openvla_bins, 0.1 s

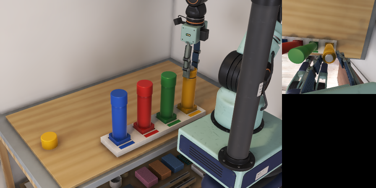R 188 -95 1415, -2 86 51, 54 -42 73, 57. Base. Camera 864, 1 -86 -52

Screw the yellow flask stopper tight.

128 128 128 129 91 105 106 128 128 128
